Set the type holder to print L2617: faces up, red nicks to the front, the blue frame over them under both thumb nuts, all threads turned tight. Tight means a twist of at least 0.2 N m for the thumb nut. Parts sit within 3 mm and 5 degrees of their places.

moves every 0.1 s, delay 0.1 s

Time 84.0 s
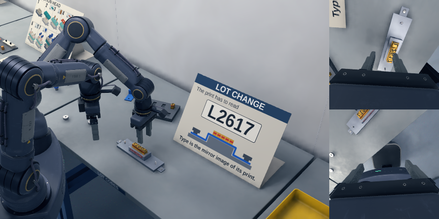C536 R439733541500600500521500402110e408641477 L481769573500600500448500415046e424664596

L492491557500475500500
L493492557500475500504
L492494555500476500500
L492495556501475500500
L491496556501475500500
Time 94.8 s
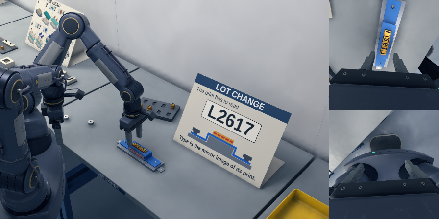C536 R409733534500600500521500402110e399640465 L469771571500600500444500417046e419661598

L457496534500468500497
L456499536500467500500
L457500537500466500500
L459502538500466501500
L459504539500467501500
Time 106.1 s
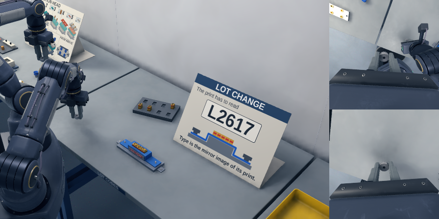C536 R408776614500600501598500480024e410681546 L377718632499600500591501458024e327650572

R543489467499492500500 L542529474500488499500
R542488467499492500500 L541528475500488499500
R543487467500491500500 L541529475500487499500
R543487467500491500500 L541528474500487499500
R542487467499492500500 L541528474500488499500
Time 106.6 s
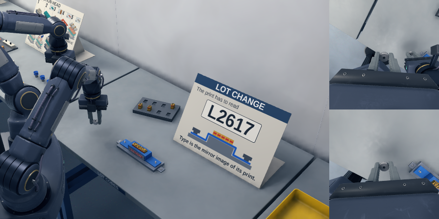C536 R431771597500600501600500496024e425671531 L398733620499600500598501479024e336646579

R542486467499492499500 L542529474500488499500
R540486468500492500500 L541528475500488499500
R542486467500491500500 L541529474500488499500
R542488467500492500500 L541528475500488499500
R543489466500492499500 L541529474500488499500
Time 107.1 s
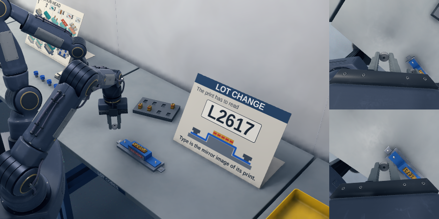C536 R453764580500600500599500511024e437666516 L420749607499600500600501500024e355643596

R542493467500491500500 L541528474500488499500
R543497466499491500500 L542528473500488499500
R542504467500492500500 L542528474500488499500
R541512468500492499500 L541528475500488499500
R540521470500491499500 L541529475500488499500
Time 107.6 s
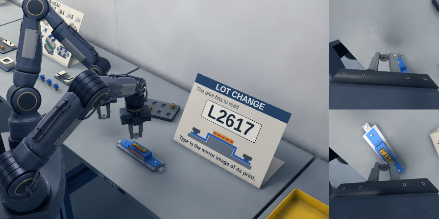C536 R475763564500600500596500526024e446667502 L441764594500600500598500522024e384650613

R535527475500491500500 L540527476500488500500
R527527480500493500500 L534523479500490500500
R519523486500495499500 L526518484501492499500
R509514491500497499500 L514510491
hold
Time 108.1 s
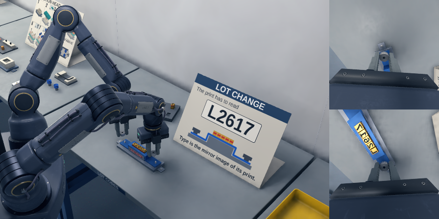C536 R490776553500600500592500538024e455675496 L458776584499600500592500539024e410661612

R499499500
hold
hold
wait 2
R498499500
hold
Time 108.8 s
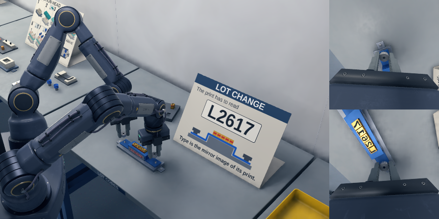C536 R491777553500600500592500539024e456676496 L459776584500600501592500539024e412661611

hold
hold
R502502494 L501503494
R505506490 L503507490
R504508490 L503508491
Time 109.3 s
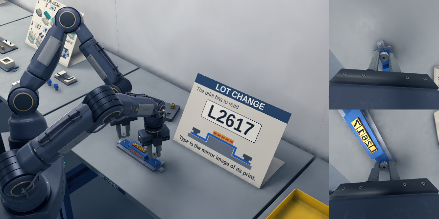C536 R491777552500600500592500539024e456676496 L459777583500600501592500539024e412662611

R501508495 L501507495
R499507499 L499507498
R499507500 L499507499
L499504500
hold
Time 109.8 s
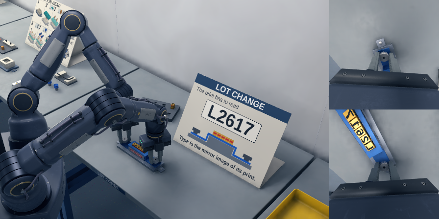C536 R492781550500600500592500539024e457678496 L460781581500600501592500539024e417664609

hold
R500500499500521500500 L499501500500521500500
R500500499500543500500 L499501500500543500500
R500500499500553500500 L499501500500553500500
R499500499500553500500 L499501500500554500500e501512516
R499500499500554500500 L499501500500555500500
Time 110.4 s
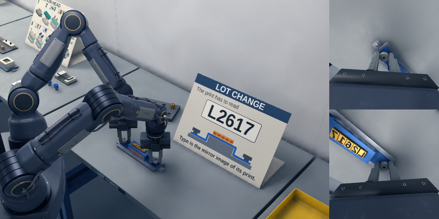C536 R492781550500600500600500492024e455676499 L460781581500600500600500493024e416666613

R499500499500554500500 L499501500500555500500
R499500499500555500500 L498501500500555501500
R499500499500555500500 L498501500500555501500e501514515
R499500499500554500500 L498501500500555500500
R499500499500554500500 L498501500500556500500
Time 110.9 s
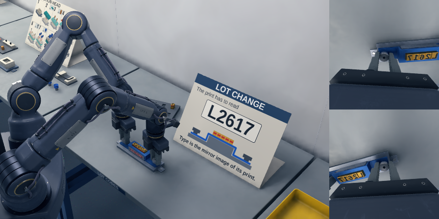C536 R492782550500600500550500413024e450673506 L460781581500600500551500414024e416671620

R499500499500553500500 L498501500501554501500e501514513
R499500500500553500500 L498501500501554501500
R499500500500554500500 L498501500500555500500
R499500500500554500500 L498501500500555500500
R499500500500553500500 L498501500501554500500e502514511
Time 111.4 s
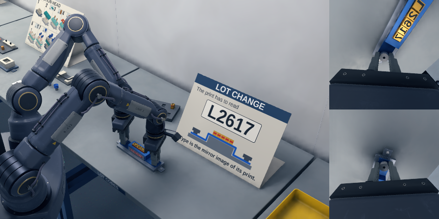C536 R492782550500600500456500410024e444672514 L460781581501600500457500410024e415677626

R499500500500553500500 L498501500501554500500
R499500500500554500500 L498501500501555500500
R499500500500554500500 L498500500501554500500e501513508
R499500500500554500500 L498500500501555500500
R499500501500554500500 L499500500501556500500
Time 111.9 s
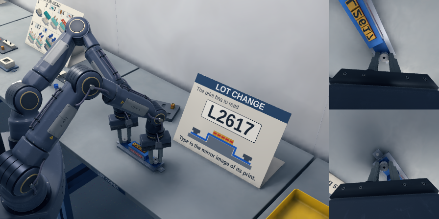C536 R492782550500600500401500485024e438673523 L460781581500600500401500483024e415683631

R499500501500554500500 L499500500501555500500e501513508
R499500501500554500500 L499500500500554500500
R499500501500554500500 L499500500500555500500
R500500500500550500500 L499500500501551500500
R500500500501532500500 L499500500500533500500e500509504
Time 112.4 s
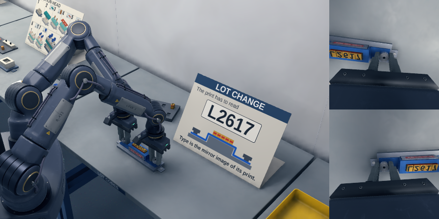C536 R492782550500600500432500573024e432676531 L460782581500600500431500573024e415688635

R500500500501512500500
R500500500500502500500 L499500500501502500500
hold
hold
R500500500501499500510 L499500500500500500510
